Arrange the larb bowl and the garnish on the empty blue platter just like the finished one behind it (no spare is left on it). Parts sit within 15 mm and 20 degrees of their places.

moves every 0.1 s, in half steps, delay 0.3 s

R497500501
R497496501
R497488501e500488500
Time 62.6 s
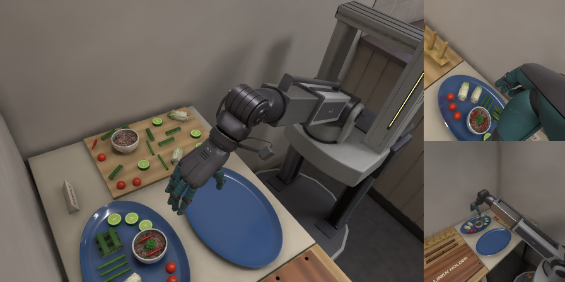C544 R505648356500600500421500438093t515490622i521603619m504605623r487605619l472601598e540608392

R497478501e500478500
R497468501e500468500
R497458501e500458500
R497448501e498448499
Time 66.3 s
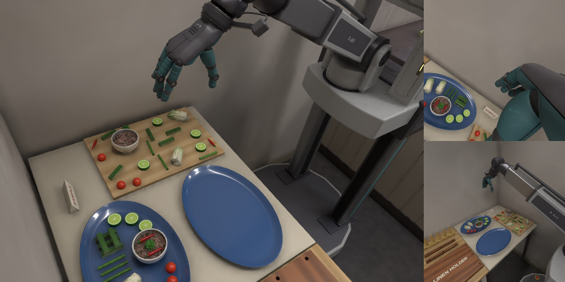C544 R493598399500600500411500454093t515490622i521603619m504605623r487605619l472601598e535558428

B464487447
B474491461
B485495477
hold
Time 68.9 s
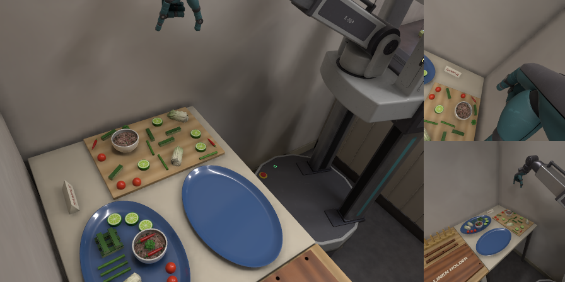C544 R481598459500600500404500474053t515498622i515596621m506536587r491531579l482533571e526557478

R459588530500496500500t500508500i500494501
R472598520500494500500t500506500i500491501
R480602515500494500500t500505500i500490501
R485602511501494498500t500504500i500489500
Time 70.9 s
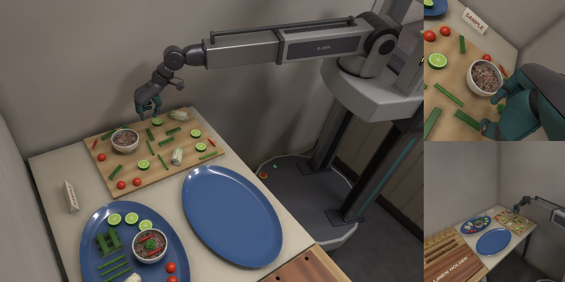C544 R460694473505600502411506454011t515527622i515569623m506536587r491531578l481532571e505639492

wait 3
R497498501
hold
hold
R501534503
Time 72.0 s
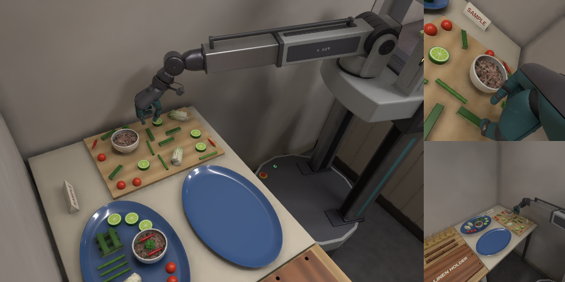C544 R460701473505600502411506455011t515527622i515569623m506536587r491531578l481532571e505645492

R499512502500502500500
hold
hold
R500500500
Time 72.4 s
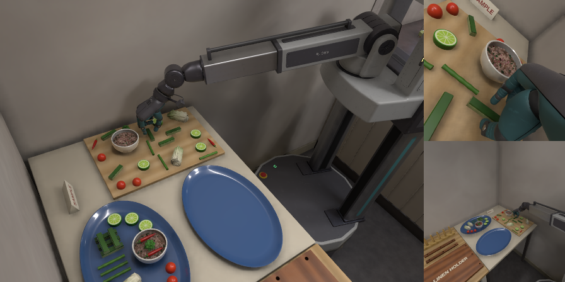C544 R460710474505600502411506455011t515527622i515569623m506536587r491531578l481532571e505652492

R500504500
R500510500
R499512502
R499510502
R499510502
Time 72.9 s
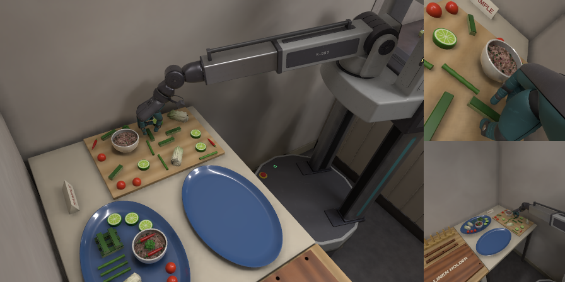C544 R460710474505600502411506455011t515527622i515569623m506536587r491531578l481532571e505652492

R500512500
R498512499
R499500502
hold
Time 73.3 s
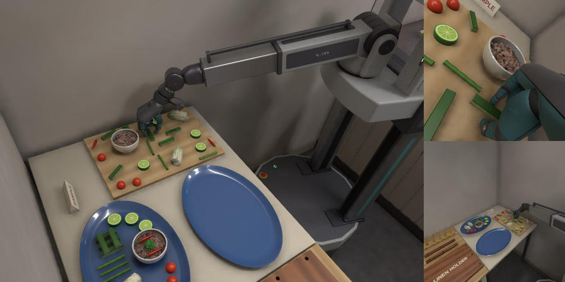C544 R460713474505600502411505455010t515527622i515568622m506536587r491531578l481532571e505655492

hold
hold
hold
hold
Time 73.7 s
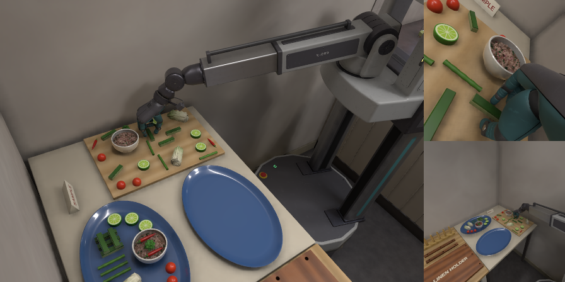C544 R460713474505600502411505455010t515527622i515568623m506536587r491531578l481532571e505655492

R498498499t500503500i500502501
R496498498t500505500i499500500
Rt500505500i500497500
Rt499505500i500495500
Rt499504500
Rt500504500i501496500
Rt500504500i500495499
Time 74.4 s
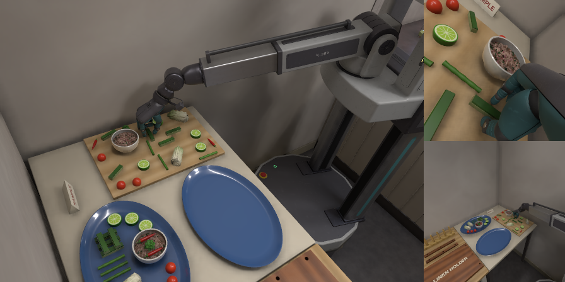C544 R460713474505600502411506455005t515532622i515567623m506536587r491531578l481532571e505655492

Rt500504500i500495499
Rt500502499i500498500m500500499l501500500
Rt501506497i501495499m500499496r500499496l501500498
Rm500498496l502499496
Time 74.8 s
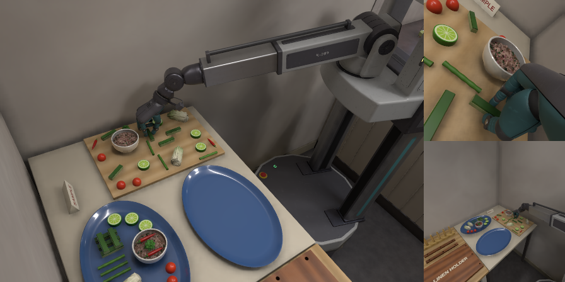C544 R460713474505600502411506455000t515535622i516563622m506536587r491531578l481532571e505655492

Ri501494499m500498496r500499496
Rm500498496r500499496l502499496
Rm500498496r500499496l501500496
Rm500499496r500499496l501500497
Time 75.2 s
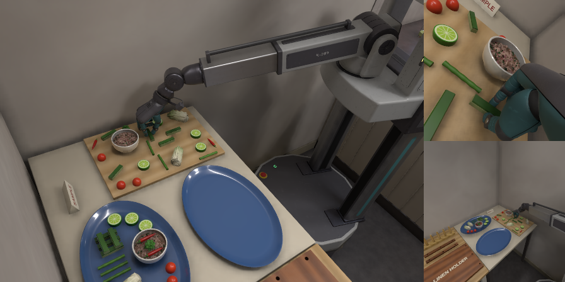C544 R460713474505600502411506455000t515537621i516563622m506535584r491531576l482531567e505655492

Rm500499496r500499496l501500498
R500494500
R503468497500508500500m500500497r500500497l501500499
R509440489500516500500
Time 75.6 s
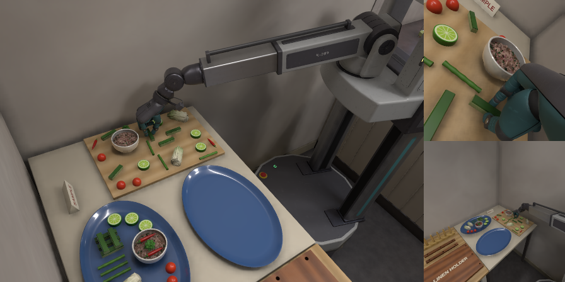C544 R460713474505600502411506455000t515536621i516562622m506533579r491530572l483531563e505655492

R528434466500528500500
R545442441500538500500r500500497
R558464425500544500500
R563486418500548500500
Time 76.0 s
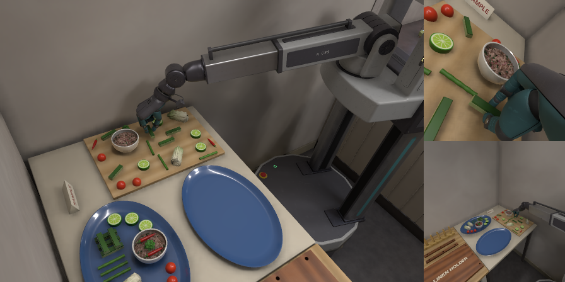C544 R462704472505600502407505463000t515536621i516562622m506533575r492529570l483531561e509646487

R565498415500552500500
R565500415500556500500
R567500415500558500500
R566502417500558500500
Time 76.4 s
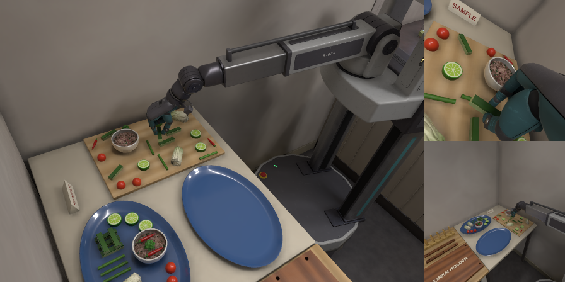C544 R475698455505600500400505496000t515536621i516562622m506533575r492529569l483531561e525641465

R565502415500558500500
R565502415498556499500
R564504417499554497500
R563510418499552497500
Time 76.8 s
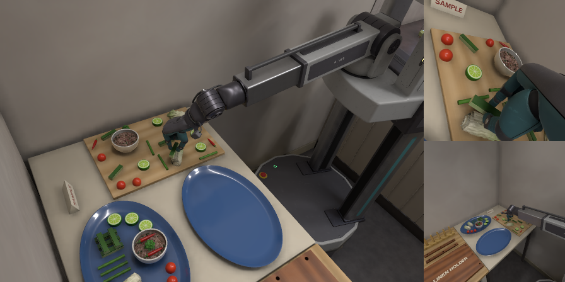C544 R487698439504600499406504533000t515536621i516562622m506533575r492529569l483531561e534642447

R558530425499548497500
R550554434499542497500
R532568457499532497500
R513568480499524497500
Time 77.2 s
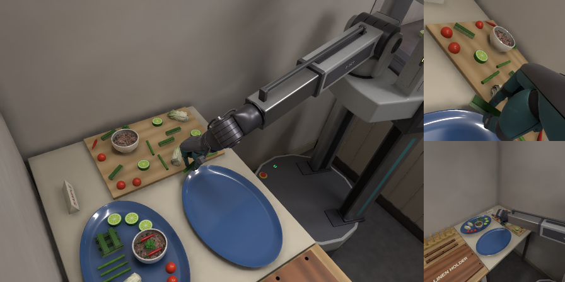C544 R503699418502600497429504571000t515536621i516562622m506533575r492529569l483531561e544644417

R502542494499514497500
R500514500
hold
R499500502
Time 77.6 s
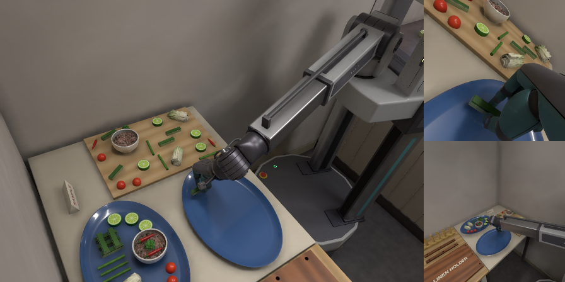C544 R509713410502600496447504585000t515536621i516562622m506533575r492529569l483531561e544655408

Rt500504499i500497499r500500499
R502504501t500501500i500499500
R505506498t500499500i501500500r499500500l499500500
R503506499i500501500r499500500l499500500
Rt500499500r500500499l501500500
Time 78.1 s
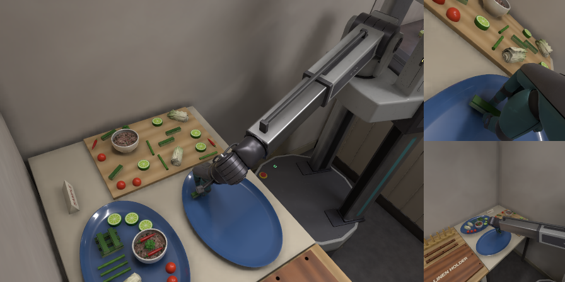C544 R509714410502600496448505585000t515536621i516562622m506533575r492529569l483531561e544656408

Rt500499500r501500500l501500500
Rt500497500i499503500
R499496502t500493500i499506501m500501503r500500503l500500502
R499490502t500490500i499509500m500502505l500500505
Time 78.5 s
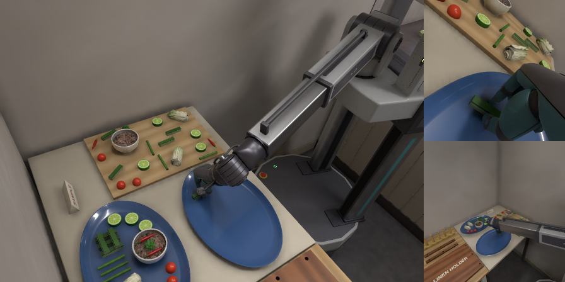C544 R510715410502600496448505585000t515534622i516564622m506533575r492529569l483531560e544657407

R497466501t500488500i500510500m500503505r499501503l500500505
R493440506t500488500i500511500m500501503r499502505l500501506
R475434524t500488500i500511500m500501503l500502505
R454442541t500488500i500511499r500501503
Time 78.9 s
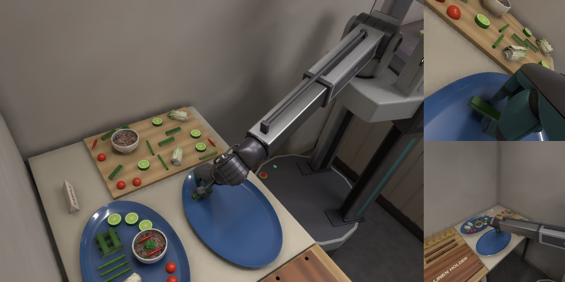C544 R510714410502600496448505585008t515528622i515569623m506534578r492529571l483530562e544656407

R440462555t500488500i500511499m500501503r500500502l500501502
R430480561t500489500i500511498r500500501l500501502
R427494564502502501500t500489500i500510498m500500502
R427500564m500500503l500500502
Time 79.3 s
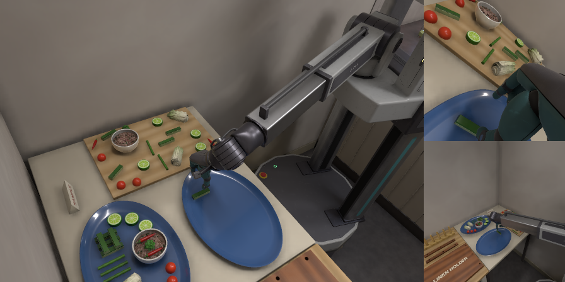C544 R503700416502600496448505585034t515511622i515585623m506536583r491531577l482532568e537643414

R429502565t500495500
R432506562
R440516555502502501500
R451524544
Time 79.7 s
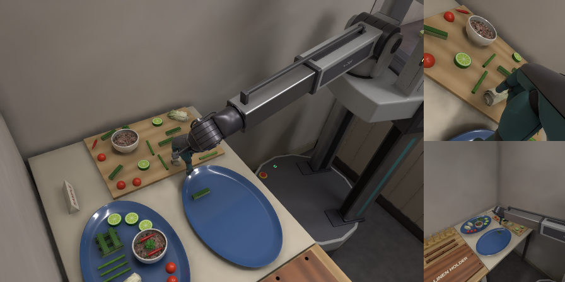C544 R488699429502600496448504585052t515499622i515596621m506536586r491531578l482532570e523643425

R472518525
R492506509
hold
hold
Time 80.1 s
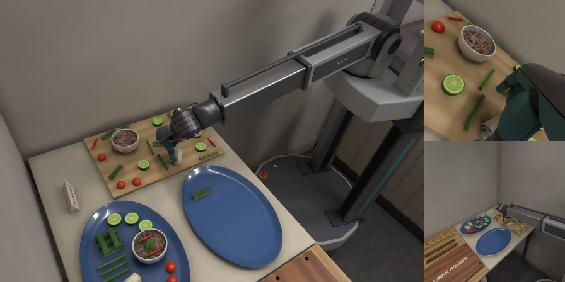C544 R476702440503600497449504586053t515498622i515596621m506536587r491531578l482532570e514646432

R500524500
R498546499
R498552499
R499544502
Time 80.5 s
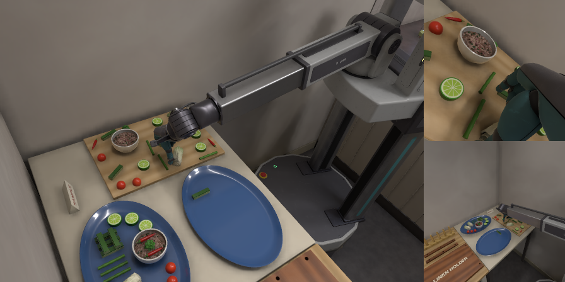C544 R476703440502600497449504586053t514498622i515596621m506536587r491531578l482532570e514648432

R499524502499500502500
hold
hold
Rt500502500i500498500
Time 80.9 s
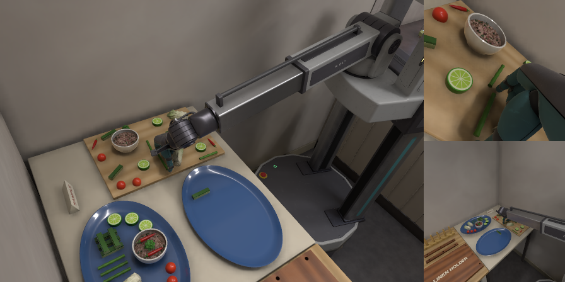C544 R476713440502600497449503586053t514498622i515596621m506536587r491531578l482532570e514656432

Rt500505500i500495501
Rt500508500i500492502
Rt500506500
Ri500498500
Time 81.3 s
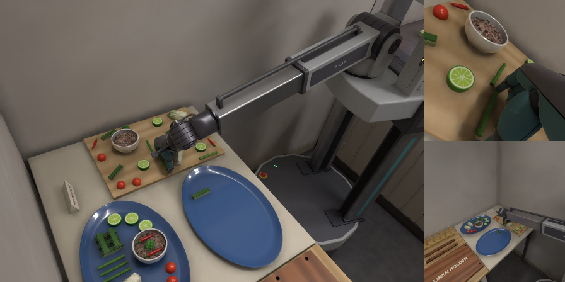C544 R476713440501600497449503586052t515499622i515595621m506536587r491531578l482532570e514656432

Rt500501500
Rt501506500i501494501m500499497r500499496l501500498
R500496500t501507500m500498496l502499496
R503470499500492500500t500508500i500492501m500498496r500499496
R508444492500484500500t500508500i500492501m500498496r500499496l502499496
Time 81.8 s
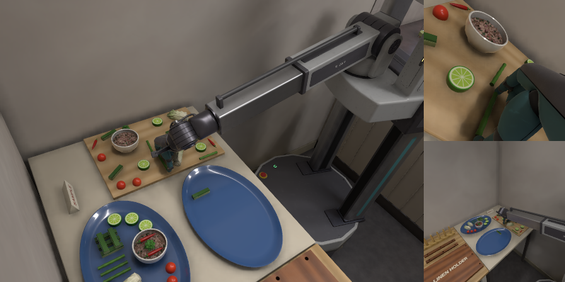C544 R476713440501600497449503586044t515504622i515590622m506536586r491531578l482532570e514656432

R525434472500470500500m500498496r500499496l501499496
R544442449500460500500m500499496r500499496l501499496
R556462435500452500500m500499496r500499496l501500497
R562482426498446499500t500509500m500499496r500499496
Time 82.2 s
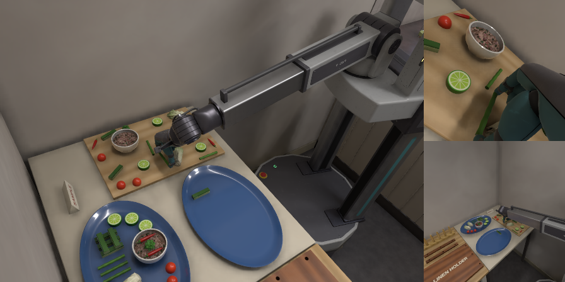C544 R479704437502600497439503579042t515505622i515589622m506534581r492530573l483530564e519648432

R565494425498442499500m500499496r500499496l500501498
R567498424500440500500
R565502424500438500500m500500497r500500497
R565502424498438499500
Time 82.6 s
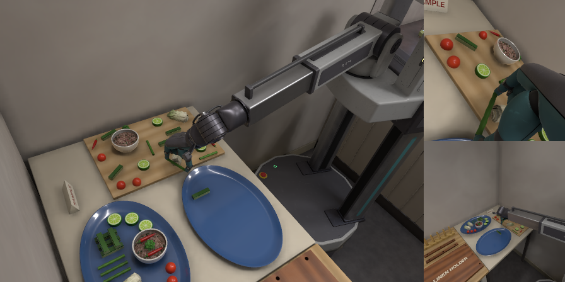C544 R492698421503600498413503549041t515505622i515589622m506532576r492529569l483530560e536643427

R565500425498438499500
R565500425498440499500r500500497l501500500
R565504425498442499500
R563512425498444499500
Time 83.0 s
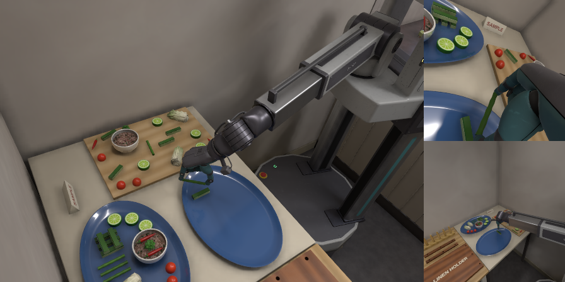C544 R506698405503600500400503505041t515505622i515589622m507532573r492529568l483531559e551643424

R558532431499448497500
R549554443499452497500
R531566463498464499500
R512564483498476499500
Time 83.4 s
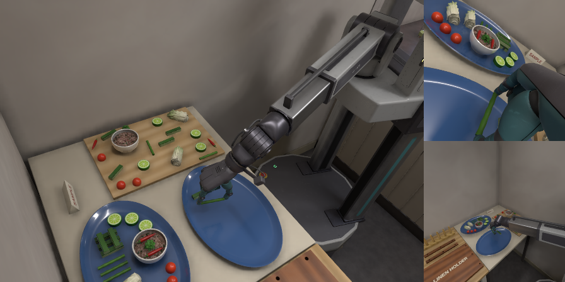C544 R519700390503600502405503469041t515505622i515589622m507532573r492529567l483531558e559643420

R502542496498486499500
hold
hold
hold
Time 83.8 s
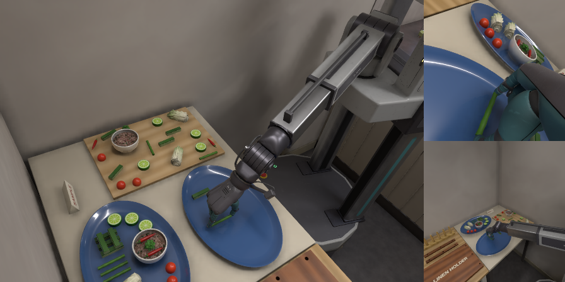C544 R525713383503600502415503447041t515505622i515589622m507532573r492529566l483531558e562654418

R496504505t501504500i500497500r500500499
R493510506501502498500t500501500i500501500r500500501l500500501
R494508504t500499500r499500500l499500500
R497504503t500499500r500500499l501500500
Rt500499500i500499500r500500499l501500500
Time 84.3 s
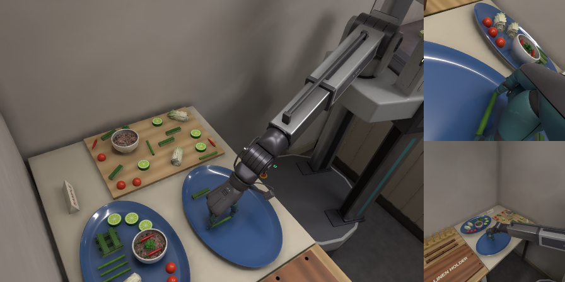C544 R524714384503600502416503446041t515505622i515590622m507532573r492528567l483531558e561656419

Rt500498500i500501500
Rt500495500i500505499m500500501r500500501l500500501
R497492501t500493500i500507498m500501507r500501504l500499504
R496462505500506500500t500496500i500505499m500502509r499501505l499501508
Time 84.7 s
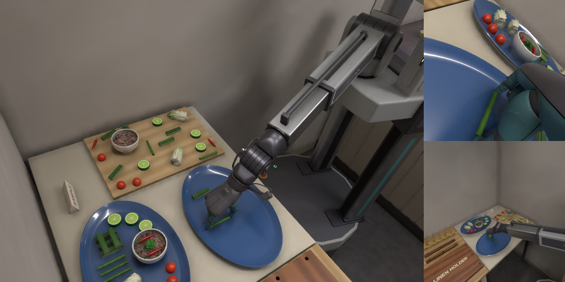C544 R524715384503600502416504447043t515503622i515591622m507532573r492528567l483531558e560657419

R487432514500516500500t500499500m500503509r499502505l499501506
R467430540500530500500m500503507r499502505l500501504
R444448565500542500500r500501503l500501502
R431472579500550500500m500501503r500501503l500501502
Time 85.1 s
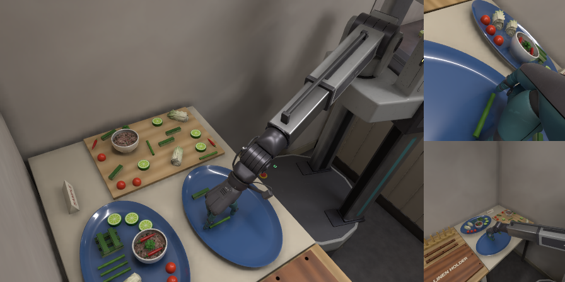C544 R523710385503600502414504449053t515497622i515597620m507534580r492529572l482531564e561650419

R426490586500554500500l500501502
R427498588500558500500r500500502l500501504
R425500590502562501500
R425502590502564501500l500500502
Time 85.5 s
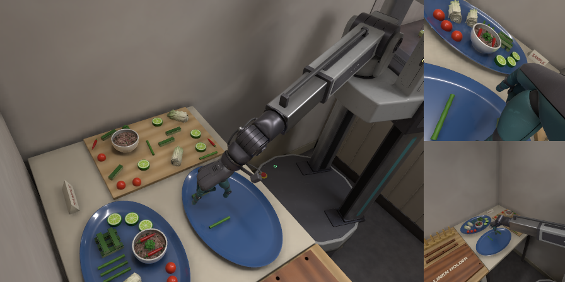C544 R514701396504600501403504474054t515497622i515597620m507536586r491531576l482532566e555644424

R425502588502566501500l500500501
R425502588502566501500l500500501
R425500590502566501500
R425500590502564501500
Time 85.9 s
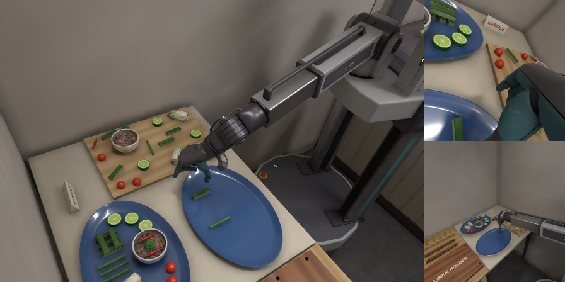C544 R496700417504600498403504524054t515497622i515597620m507536587r491531578l482532570e540644430

R425502588503560499500
R425502588501554498500
R426502586500550500500
R433502580502542501500
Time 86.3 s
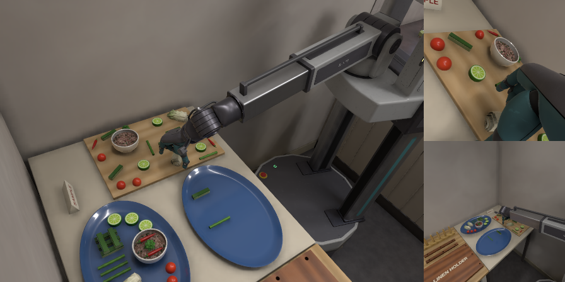C544 R481700436503600497425504567054t515497622i515597620m507536587r491531578l482532570e521644436

R442502569502532501500
R465500541502518501500
R487500516
hold
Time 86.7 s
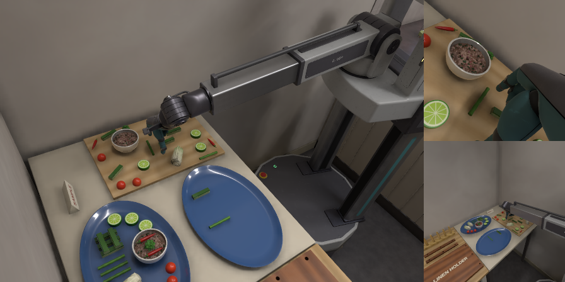C544 R466701454502600497452504588054t515497622i515597620m507536587r491531578l482532570e502645444

R500500500500500500500
R500504500
R500528500
R500554500
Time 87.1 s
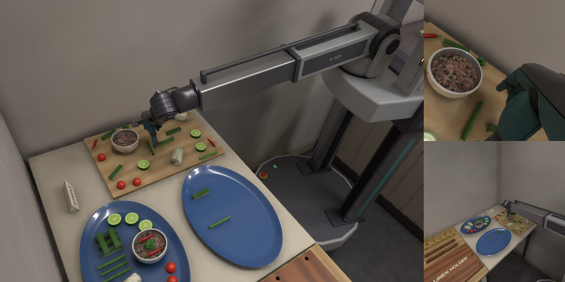C544 R463701457502600497457503590054t515497622i515597620m507536587r491531578l482532570e500645445

R501562498
R498552499
R500530500500502500500
hold
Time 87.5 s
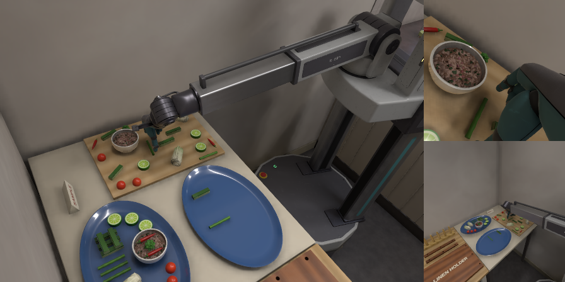C544 R463708457502600497457503590054t515497622i515597620m507536587r491531578l482532570e500653445

Ri500499500
hold
Rt500502500
Rt500505500i500496501
